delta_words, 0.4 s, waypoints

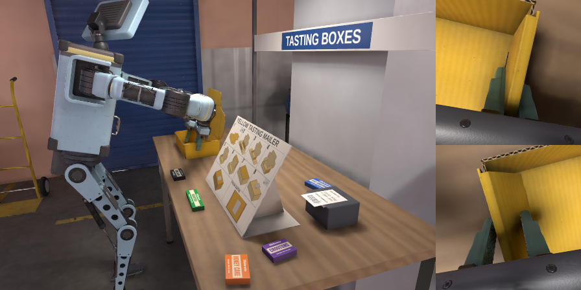R -122 468 1406, -29 95 8, -27 -17 95, 32. L -205 501 1645, -36 93 -12, -31 0 95, 9. Base. Camera 1326, -1 31 95, 100 4 0

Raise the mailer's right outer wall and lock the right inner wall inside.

R right 4 down 10 near 10 tipnear 11 ccw 3 tipleft 2 close 20 L left 4 down 12 away 1 tipnear 1 ccw 1 tipleft 3 close 9
